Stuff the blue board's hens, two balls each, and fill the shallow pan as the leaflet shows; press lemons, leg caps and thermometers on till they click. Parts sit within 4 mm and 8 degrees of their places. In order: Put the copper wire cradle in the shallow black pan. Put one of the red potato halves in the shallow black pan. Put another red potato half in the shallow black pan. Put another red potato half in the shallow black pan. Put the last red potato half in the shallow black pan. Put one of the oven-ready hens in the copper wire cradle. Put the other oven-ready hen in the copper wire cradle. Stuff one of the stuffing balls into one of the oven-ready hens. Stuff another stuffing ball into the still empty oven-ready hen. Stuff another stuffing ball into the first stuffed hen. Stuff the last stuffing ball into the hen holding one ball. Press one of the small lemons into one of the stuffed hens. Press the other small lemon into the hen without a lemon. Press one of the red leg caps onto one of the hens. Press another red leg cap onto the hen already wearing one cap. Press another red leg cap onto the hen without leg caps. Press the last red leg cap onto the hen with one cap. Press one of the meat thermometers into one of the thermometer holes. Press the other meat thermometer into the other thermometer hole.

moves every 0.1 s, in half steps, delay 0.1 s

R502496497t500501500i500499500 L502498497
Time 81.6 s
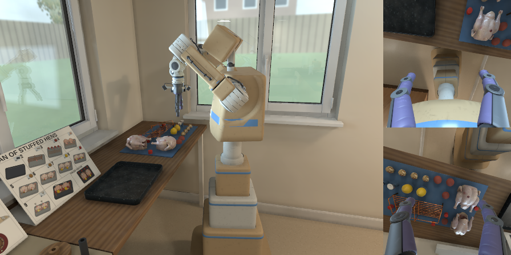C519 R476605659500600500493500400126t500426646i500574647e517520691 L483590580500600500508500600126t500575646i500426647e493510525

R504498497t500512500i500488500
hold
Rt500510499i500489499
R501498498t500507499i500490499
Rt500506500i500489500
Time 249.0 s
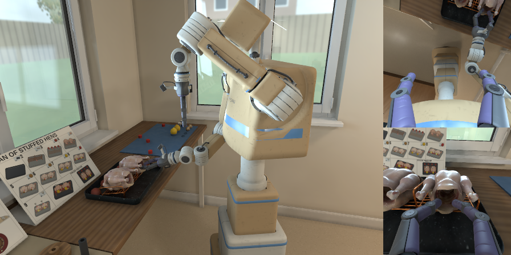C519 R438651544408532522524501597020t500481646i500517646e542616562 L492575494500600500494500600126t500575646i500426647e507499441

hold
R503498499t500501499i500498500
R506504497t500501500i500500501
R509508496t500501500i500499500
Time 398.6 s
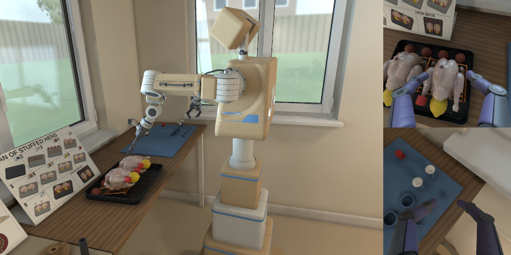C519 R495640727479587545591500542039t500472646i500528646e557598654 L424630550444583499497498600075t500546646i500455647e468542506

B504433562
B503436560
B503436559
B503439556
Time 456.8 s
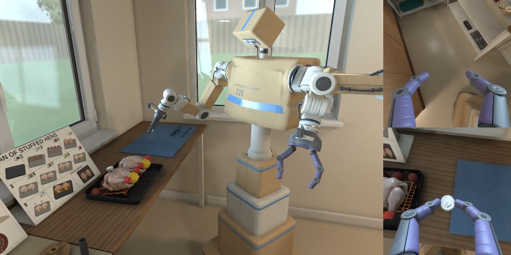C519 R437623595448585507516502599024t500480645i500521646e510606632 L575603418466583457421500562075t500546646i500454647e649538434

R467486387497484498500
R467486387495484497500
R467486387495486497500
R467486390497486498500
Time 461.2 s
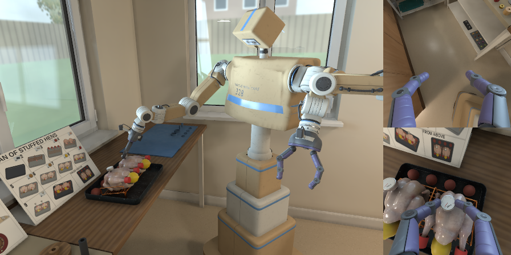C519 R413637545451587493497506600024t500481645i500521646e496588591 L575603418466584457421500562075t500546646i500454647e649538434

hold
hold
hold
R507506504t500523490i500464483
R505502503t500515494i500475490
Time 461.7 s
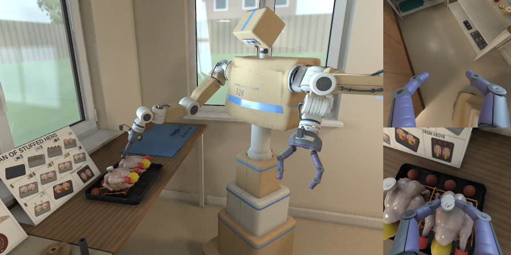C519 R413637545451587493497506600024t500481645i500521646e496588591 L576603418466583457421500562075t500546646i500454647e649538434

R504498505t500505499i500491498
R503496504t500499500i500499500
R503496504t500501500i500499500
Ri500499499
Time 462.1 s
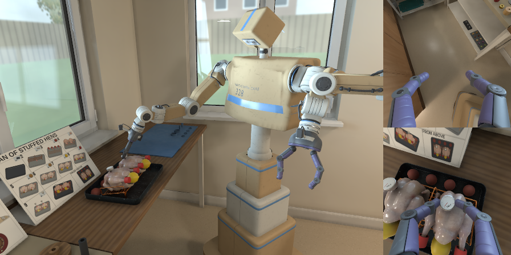C519 R413637545452587493497506600028t500478646i500523646e496588591 L576603418466583457421500562075t500546646i500454647e649538434

R503496504t500502499
hold
Rt500503499
R501494503t500503499i500497500
R501490503t500500501i500499500
R500488504
R500486504t500499500
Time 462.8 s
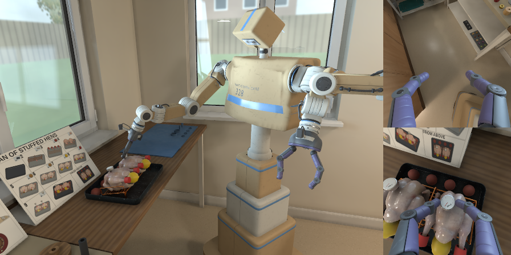C519 R413635546452587493497506600029t500478646i500523646e496588591 L576603418466583457421500562075t500546646i500454647e649538434

R500484504t500501500i500498500
hold
Rt500499500i500500501
hold
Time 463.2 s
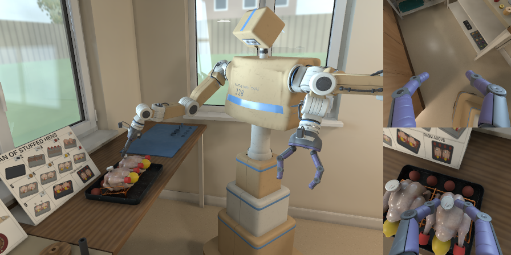C519 R413634546452587493497506600029t500477646i500523647e495587591 L576603418466583457421500562075t500546646i500454647e649538434

R501496503
Rt500497500i500503500
Rt500497500
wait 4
R501494503t500499500i500501500
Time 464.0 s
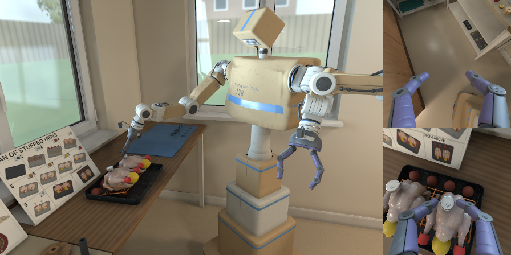C519 R413634546452587493497506600035t500474646i500525647e495587591 L576603418466583457421500562075t500546646i500454647e649538434

R498480503
R499460506
R516444509
R536436509
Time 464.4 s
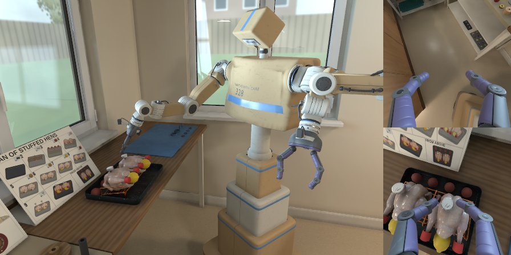C519 R414626546451587493496506600036t500473646i500526647e495587592 L575603418466583457421500562075t500546646i500454647e649538434

R537428507
R527424506
R511434504
R503452502
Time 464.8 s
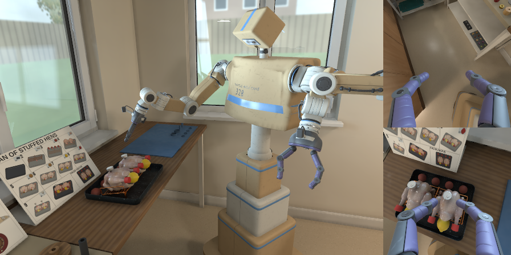C519 R419611547451587493496506600036t500473646i500526647e493587594 L576603418466583457421500562075t500546646i500454647e649538434

R502474501
hold
hold
hold
R498510520501496498500t500495500i500506500
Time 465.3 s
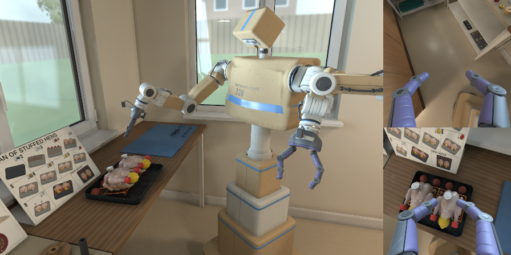C519 R420608547452587493497506600036t500473646i500526647e492585593 L576603418466583457421500562075t500546646i500454647e649538434

R493526537501494498500
R488544558502492497500t500487500i500513500
R487556573502488497500t500496500i500504499
R486562579502486497500t500487500i500514500
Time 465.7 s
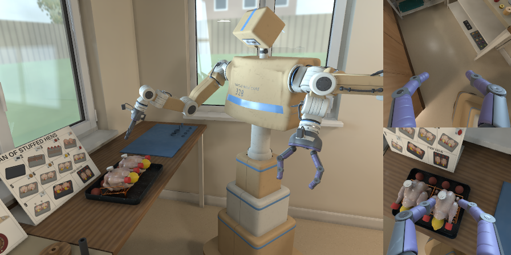C519 R418616556454588492491505600054t500464646i500535647e496591599 L576603418466583457421500562075t500546646i500454647e649538434

R484568585504486497500t500495500i500505500
R484568587505486496500t500486500i500514500
R484570587505486496500t500495500i500505500e512518532
R486564579504488497500t500491500i500510500
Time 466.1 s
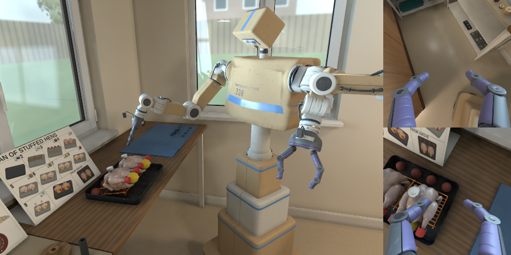C519 R414629572458590489481503598071t500456646i500543647e499597603 L576603418466583457421500562075t500546646i500454647e649538434

R487556573504488497500
R490540554504490497500
R496526537i500502499
R498512520500498500500
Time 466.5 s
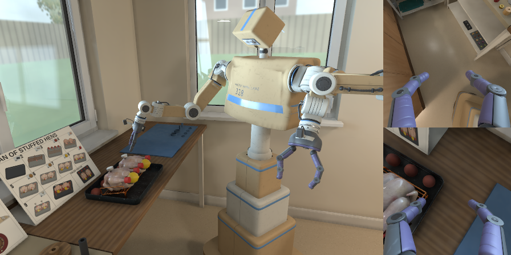C519 R411643587461591488472501596088t500447646i500552647e500599609 L575603418466583457421500562075t500546646i500454647e649538434

hold
hold
hold
hold
hold
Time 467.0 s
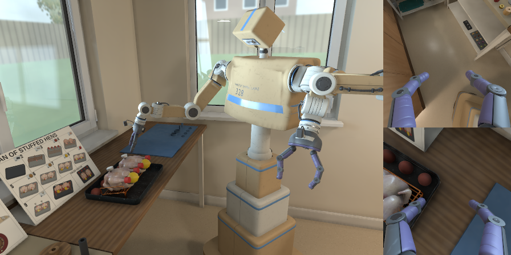C519 R411644588461591488472501596089t500447646i500553646e500599610 L575603418466583457421500562075t500546646i500454647e649538434

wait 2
R502496501 B503501499
B510502500
R500498500 B519504501
B527506501
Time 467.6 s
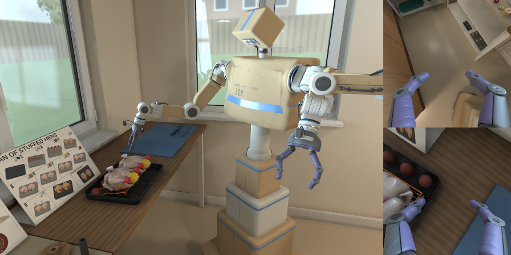C519 R408643585461591488472501596089t500447646i500553646e496598606 L573602415466583456421500562075t500546646i500454647e645538431

B534507500
B536508500
B533508501
B529506501
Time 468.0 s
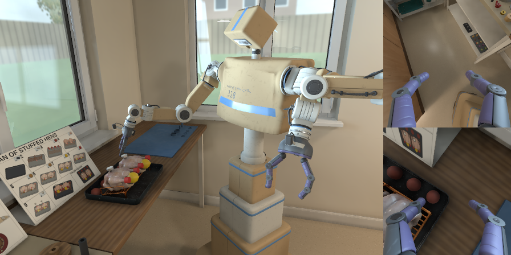C519 R397644574461591488472501596089t500447646i500553646e486599595 L561603404466584457421500562075t500546646i500454647e635538420

B522504501
B513503501
hold
hold
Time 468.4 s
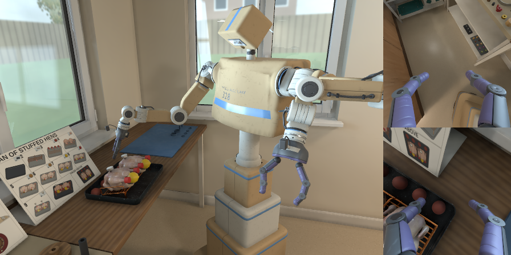C519 R392644569461591488471501596089t500447646i500553646e482599591 L558603399466584457421500562075t500546646i500454647e632538416

hold
hold
R500502500501502498500
R503518502501508494500
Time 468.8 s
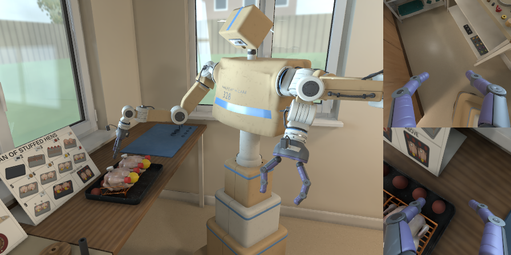C519 R393644569462592488472501596089t500447646i500553646e481599591 L558603400466583456421500562075t500546646i500454647e631538416

R508536502502516488500
R511550501503520486500
R512556502504520484500
R510550503504514489500
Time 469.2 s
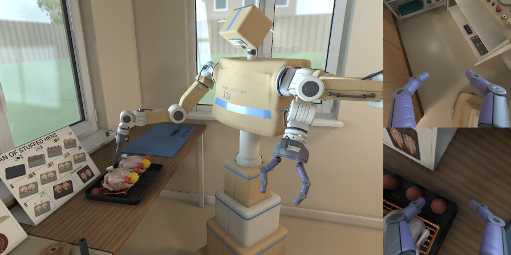C519 R395655569470595495485501599089t500447646i500553646e478595590 L558603400466583456421500562075t500546646i500454647e631538416

R505542503503508495500
R503534502
R503526502
R503514506
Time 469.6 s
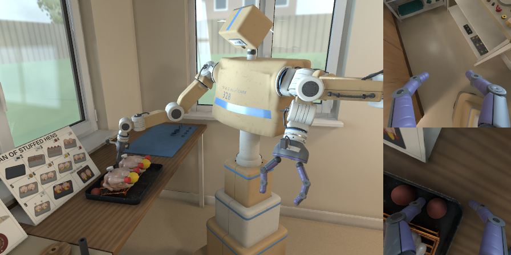C519 R395663570473596497489499599089t500447646i500553646e476593589 L558603400466583456421500562075t500546646i500454647e631538416

R504502509
R504498509
R504498509
hold
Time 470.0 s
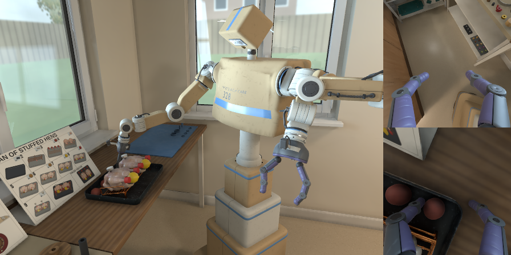C519 R396664571473596497488500599090t500446646i500553646e477594590 L558603400466583456421500562075t500546646i500454647e631538416

R503496504
R501486498
R498470492
R499452493
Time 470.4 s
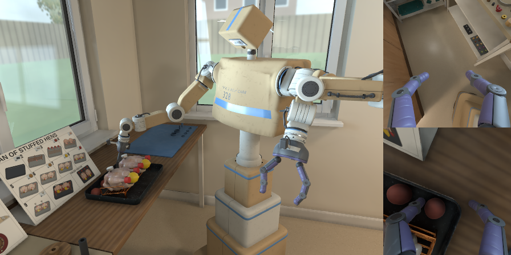C519 R395661570473596497488500599089t500447646i500553646e477594589 L558603400466583456421500562075t500546646i500454647e631538416

R501438498
R502432501
R502432501
R502442501
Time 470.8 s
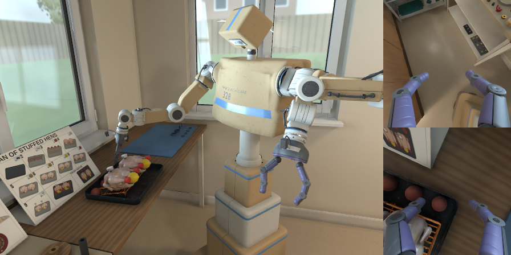C519 R395647570472596497488500599089t500447646i500553646e477595589 L558603400466583456421500562075t500546646i500454647e631538416

R502454501
R501474503
R501490503
hold
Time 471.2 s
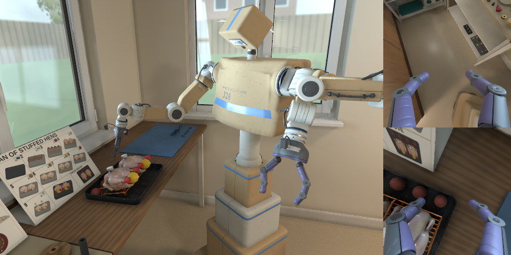C519 R395641570473596497488499599089t500447646i500553646e477594589 L558603400466583456421500562075t500546646i500454647e631538416

hold
hold
hold
R500498500
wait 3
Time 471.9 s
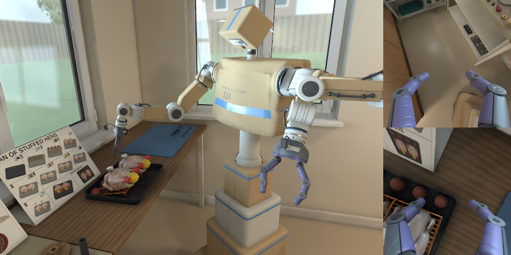C519 R395641569473596497488499599089t500447646i500553646e477594589 L558603400466583456421500562075t500546646i500454647e631538416

R503476504
R503452504
R502428505
R504414505
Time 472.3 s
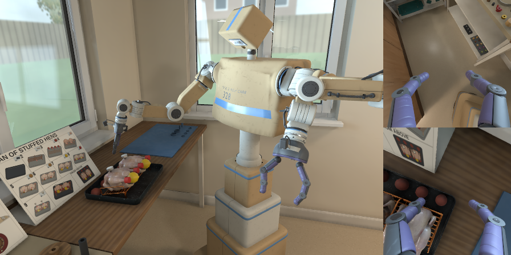C519 R395632570472596497488500599089t500447646i500553646e475592589 L558603400466583456421500562075t500546646i500454647e631538416

R511408497499498502500
R521412482498496503500
R539428462499494506500
R551450446497494510500
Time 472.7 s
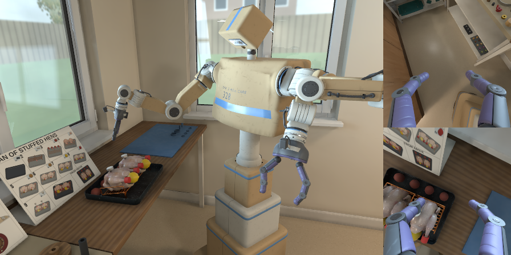C519 R400614566469595496486500599089t500447646i500553646e474591588 L558603400466583456421500562075t500546646i500454647e631538416

R559464435496492511500e527522476
R561474431496490511500e530522475
R561480431498490512500e529520482
R561482431498490512500
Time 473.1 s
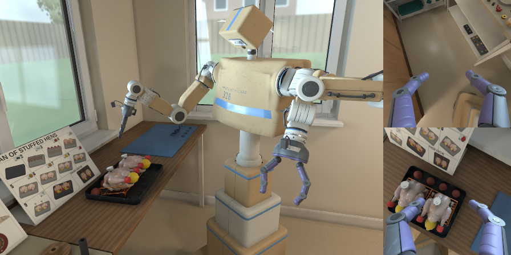C519 R412608550460591491479500598089t500447646i500553646e481597584 L558603400466583457421500562075t500546646i500454647e631538416

R560480430496490511500
R558482434496490511500
R547484448495492509500
R532490467497494505500
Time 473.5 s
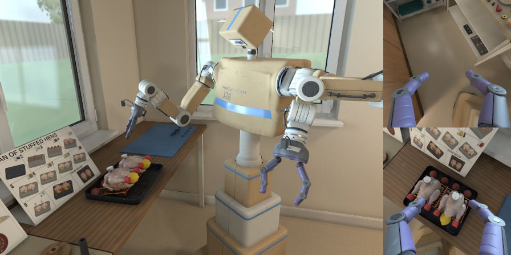C519 R424604536452587486473500596089t500447646i500553646e484599583 L558603399466583457421500562075t500546646i500454647e631538416

R516494484
hold
hold
hold
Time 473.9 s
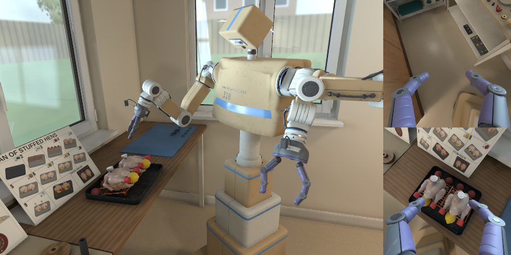C519 R426603534452586486472500596089t500447646i500553646e485599582 L558603400466583457421500562075t500546646i500454647e631538416

R487508516500506500500t500501500i500499500
R470520529499514502500t500502500i500498500
R454534545499520502500t500503500
R441542556501526503500t500504500i500496500
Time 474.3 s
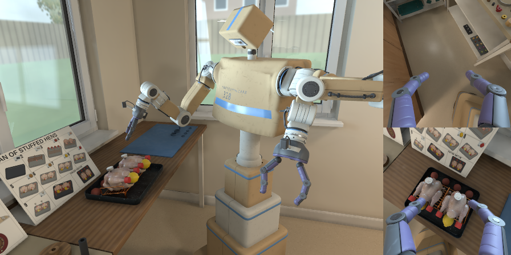C519 R420608539450586490481500598086t500448646i500551646e484599586 L558603400466583457421500562075t500546646i500454647e631538416

R430548564501530503500t500501500i500498500
R426550566500532504500t500502500i500496500
R424550570500534504500t500502500
R427548569502532505500t500499500
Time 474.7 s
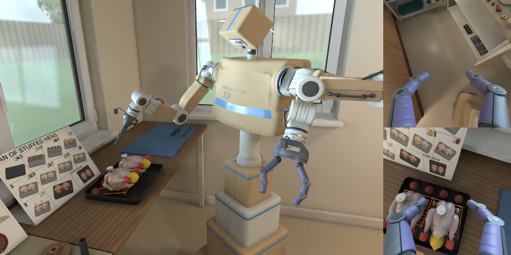C519 R404620553448585503505499600080t500451646i500548646e480597594 L558603400466583457421500562075t500546646i500454647e631538416

R432546565502530505500t500499500i500498500
R439542555500528504500t500500499i500498500
R452530544500522504500t500501500i500498500
R469520531500514504500t500501500i500498500
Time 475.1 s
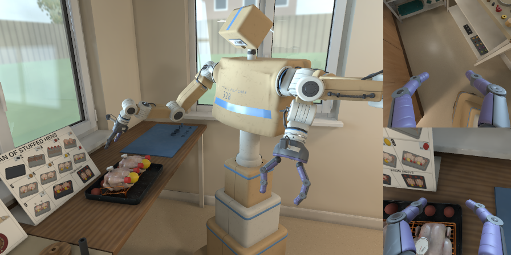C519 R390629565448584514525499597078t500451646i500546646e475593595 L558603400466583456421500562075t500546646i500454647e631538416

R487508516t500501500
R496500507t500502500i500501500
hold
R501498503500500500500
hold
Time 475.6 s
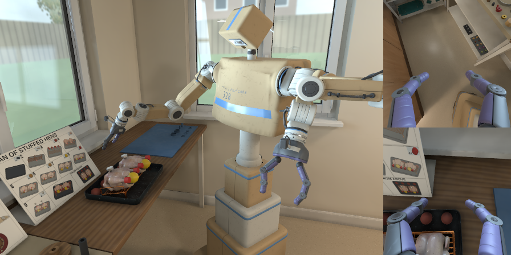C519 R388631567447584516527499596076t500453646i500546646e475593596 L558603400466583456421500562075t500546646i500454647e631538416

B501501500
B503507500
B506519500
B511532500
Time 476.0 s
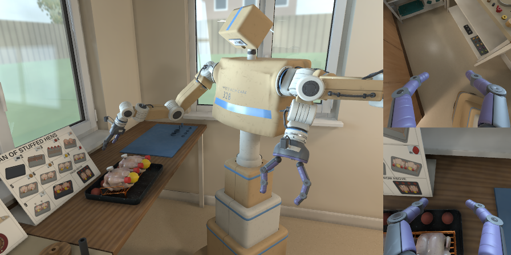C519 R388631564448584515527500596076t500453646i500546646e476593592 L558602397466583456421501562075t500546646i500454647e632538412

R507492492 L507502492 B515543500
B518550500
B520555500
B519556500
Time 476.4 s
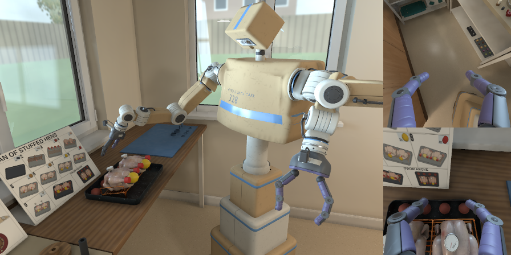C519 R394630541447584516527499596076t500453646i500546646e481593569 L564603374466584456421500561075t500546646i500454647e637538390

B518552500
B517547501
B513538501
B509527500
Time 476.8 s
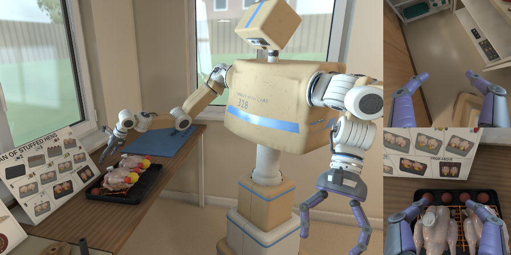C519 R400630520447584516527499596076t500453646i500546646e486593549 L570603352466584457421500561075t500546646i500454647e643538369

B504512500
hold
hold
hold
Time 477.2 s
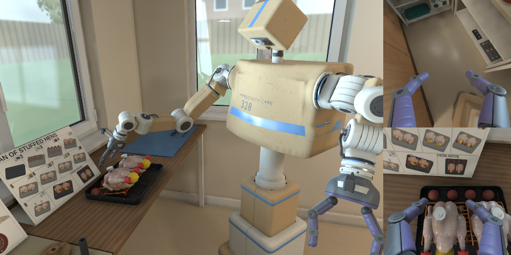C519 R400631518448584515527499596076t500453646i500546646e487593546 L570602351466583456421501562075t500546646i500454647e643537366

hold
hold
hold
hold
